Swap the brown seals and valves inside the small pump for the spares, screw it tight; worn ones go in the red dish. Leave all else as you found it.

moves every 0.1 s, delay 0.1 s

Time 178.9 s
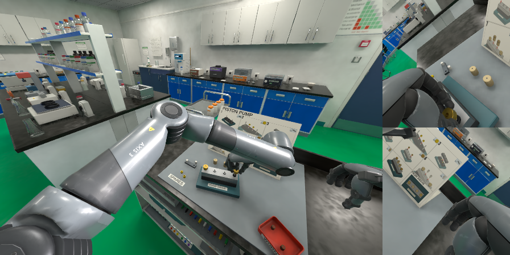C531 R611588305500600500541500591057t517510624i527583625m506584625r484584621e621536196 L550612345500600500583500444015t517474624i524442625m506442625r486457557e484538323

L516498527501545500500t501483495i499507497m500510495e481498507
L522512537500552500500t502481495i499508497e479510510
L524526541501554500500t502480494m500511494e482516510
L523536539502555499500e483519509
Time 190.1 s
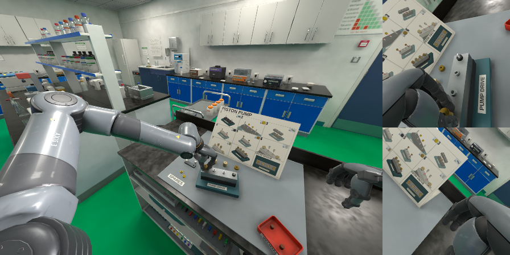C531 R610588305500600500541500591057t517510624i527583625m506584625r484584621e621537197 L519618353490599495411489457010t518469623i524447624m506438624r486457556e420533321

L493501505500450501500
L493502505500446501500
L491502504500445501500e524505512
L490502503500444501500e531504513
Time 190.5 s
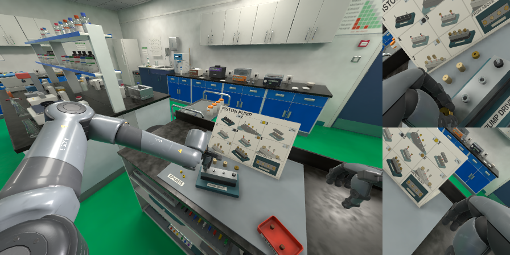C531 R610588305500600500541500591057t517510624i527583625m506584625r484584621e621537196 L519617353496599490461490408010t518468623i524446624m506437625r486457556e422539323

L489502502499443501500e533504512
L489502501499444501500t498486495m500517492e532504510
L489502499499444501500e534502508
L490502498499447501500t498488496i500503499m500513494e533502506
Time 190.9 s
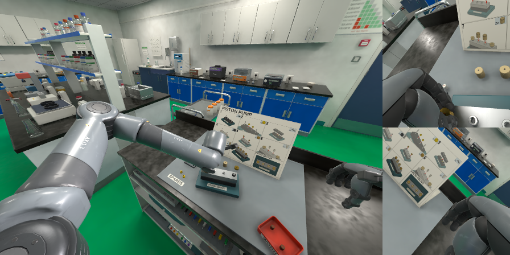C531 R610588305500600500541500591057t517510624i527583625m506584625r484584621e620537196 L519617355506599491541489410010t519469623i524446624m506439624r486457556e437541328

R498498498 L492501496499455502500t499495499i500501500m500503499e526504504
L493501495499467501500t500498500i500498501m500498501e516504502
L494501495499481501500t500499500i500497501m500497501
Lt499499499i500497500m500496500
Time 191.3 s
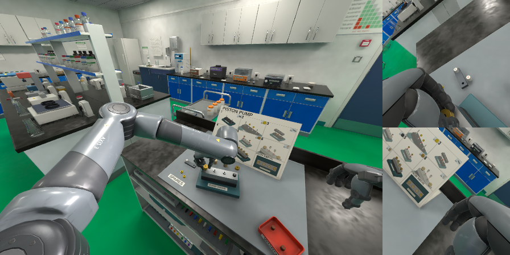C531 R611588305500600500541500591057t517510624i527583625m506584625r484584621e621536196 L518617356510599496588489454013t520472624i524446624m506440624r486457556e448542330

R499498498 L497501496t498500499i500497499m500496500
Lt497502499i501493499m500494500r500501502
Lt496503499i501487499r500501505
L500500499500505500500t496502499i501488500r500501505
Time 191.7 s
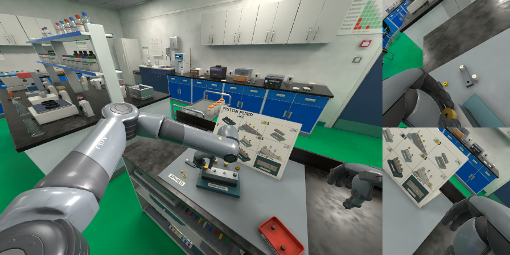C531 R611587305500600500541500591057t517510624i527583625m506584625r484584621e621536196 L517618355510599496591490459022t520476624i525441624m506435624r486457557e450542330

R500500500 L501499500500518500500t496501500i501494501r500501505
L502498500500531500500t498500501i500499501r500501505
L502497499500543500500t500498500m500499500r500501504
L502497499501551500500t501497500i500501500r500501503e471492494
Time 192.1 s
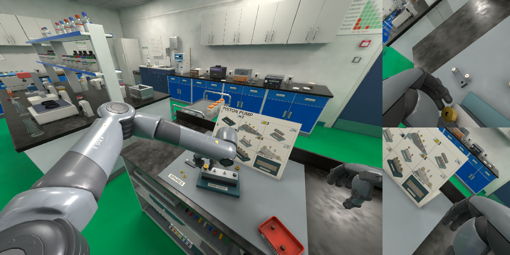C531 R611588305500600500541500591057t517510624i527583625m506584625r484584621e621536196 L518617355508599493577490437031t515478623i526430625m506432624r487459564e446541330

R499500501 L501497499501553500500
R499500501 L501497499500554500500e463493489
L501499499500554500500
L501499499500554499500
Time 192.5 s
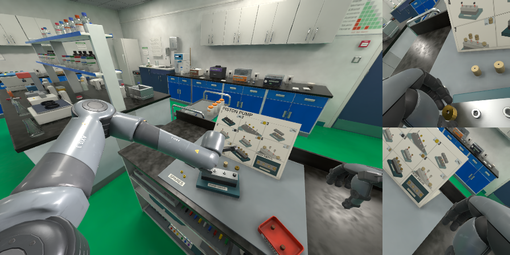C531 R611588305500600500541500591057t517510624i527583625m506584625r484584621e621537196 L519616354500599490510490401028t516476623i526431625m506431624r487460566e432539327

L501500498500554499500e471495486
L501499499500552499500
L501498500500547499500e488489491
L501498501500543499500
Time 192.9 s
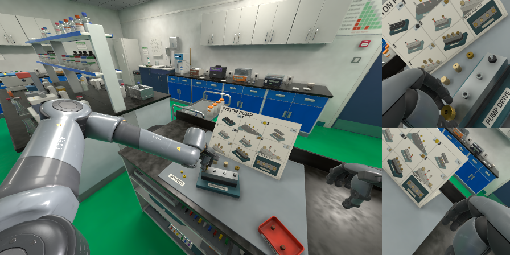C531 R611588305500600500541500591057t517510624i527583625m506584625r484584621e622536196 L519616353492599492435489425028t516475623i526431625m506431624r487460566e421537321

L501498501500540499500
L500499501500538499500
L499499501501537500500e509497504
L498500500501539501500
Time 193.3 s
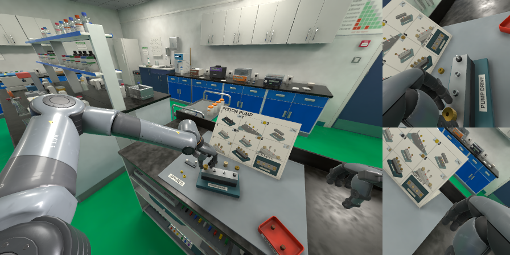C531 R611588305500600500541500591057t517510624i527583625m506584625r484584621e621536196 L519616353490599498403489477028t516475623i526431625m506431624r487460566e421533320

L500499499500542500500
L499500498500544500500e518515512
L498500499500549501500
L498500499500553501500
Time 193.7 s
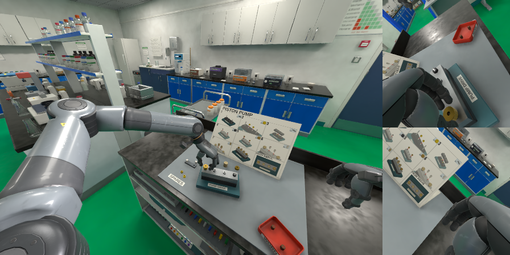C531 R611588305500600500541500591057t517510624i527583625m506584625r484584621e621536196 L518616353491599504408490538028t516475623i526431625m506431624r487460566e426537324

L498501499500555501500e535515513
L498502500500554501500
L498501500501554501500e536510508
L497501500501554501500
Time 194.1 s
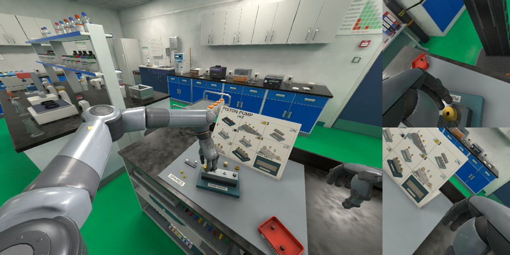C531 R611588305500600500541500591057t517510624i527583625m506584625r484584621e621536196 L518616354496599510455490588028t516475623i526431625m506431624r487460566e440544329

L497502501501554501500e531503503
L498503501501554502500t500497500i500504500m500503500
L499503502502555502500t500496500i500505500m500505500e522499500
L499503502502552501500i500505500
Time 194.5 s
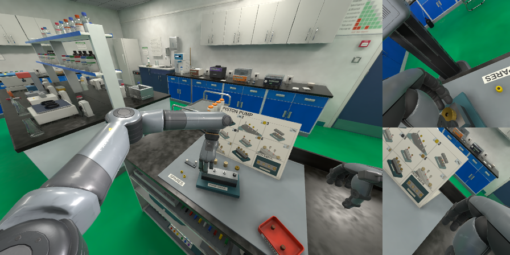C531 R611588305500600500541500591057t517510624i527583625m506584625r484584621e621536196 L517616354505599509542490590027t516475623i525432625m506431624r487460566e453546331

L499502501501542501500t500502500i500505500m500505500
L499500501501531501500i500505500m500505500
L499500500501516501500i499505500m500505500
Li499506500m500505500
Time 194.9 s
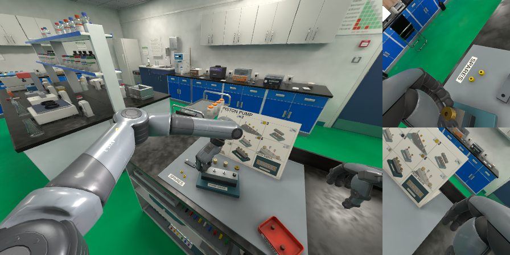C531 R611588305500600500541500591057t517510624i527583625m506584625r484584621e621536196 L517617355510599504588490547020t517475623i525438625m506438624r487460566e456546331

Li499506500m500500499
Lt501494499i500503499m500502499
L501500501500495500500t501487497i500505497m500505497r500500498
L501500500500482500500t502481495i499508496m500508497r500500497e502499500
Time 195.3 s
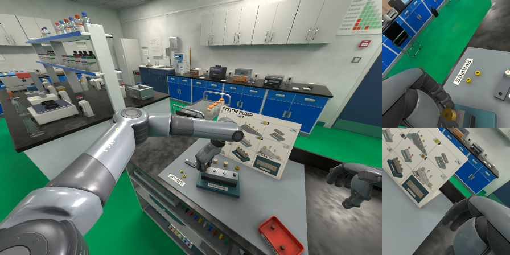C531 R611588305500600500541500591057t517510624i527583625m506584625r484584621e621536196 L517617355509599504590490543019t516476623i524442626m506440624r487460566e456546331

L500500499500468500500t501486497i499507497m500507497r500500497
L500500499500457500500r500500497
L500500499500449500500t502486496i499508497m500508497r500500497e488499500
L500500499500446499500t502484496i499509497r500500497
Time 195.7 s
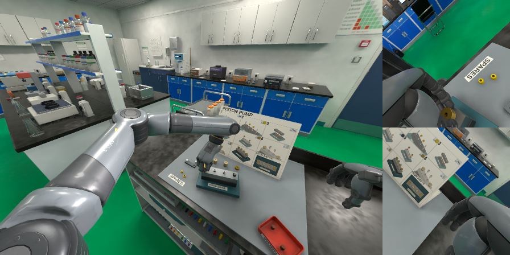C531 R611588305500600500541500591057t517510624i527583625m506584625r484584621e621536196 L517617354506599508563490577015t516473623i525442624m506440624r487460563e455547331

L501499500500446499500t502481495i499510496m500510496r500500497
L501499501499446500500e471496497
L501499501499446500500r500499498
L501499501500446499500r500499498
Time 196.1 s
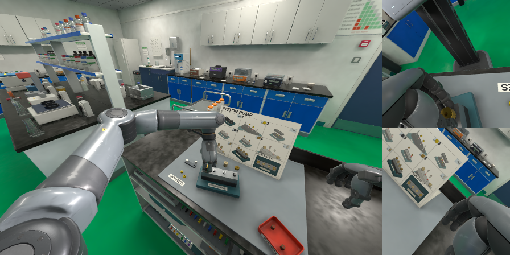C531 R611588305500600500541500591057t517510624i527583625m506584625r484584621e621536196 L518617353498599510487489599015t516472623i525442624m506440624r487460559e445546330

L501499502501446499500e463486489
L501499502500446499500
L501499502500448499500t503483495m500511495r500499499
L500498502500452499500e478480487
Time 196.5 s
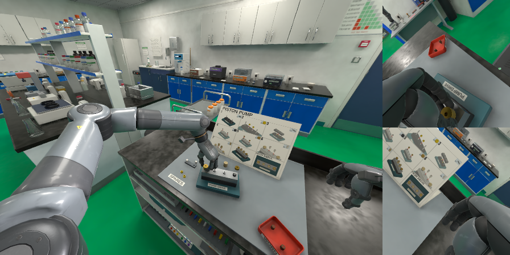C531 R611588305500600500541500591057t517510624i527583625m506584625r484584621e621537196 L518617353491599506419489557015t516472623i525442624m506440624r487459557e430541326

L500498502501456499500e486473487
L500499502501460499500
L499499501500464499500
L499499500500466500500
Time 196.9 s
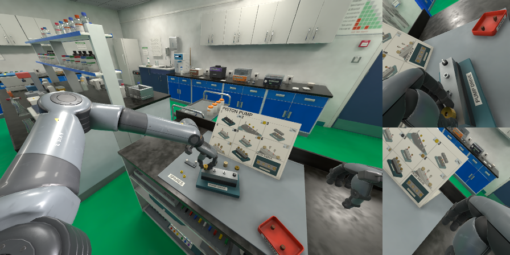C531 R611588305500600500541500591057t517510624i527583625m506584625r484584621e621536196 L519617353489599499401489493015t517472623i525441624m506440624r487458557e423532321

L499500499500464500500e489512498
L498500499500459500500e487525501
L497500499500455500500
L497501499500451501500
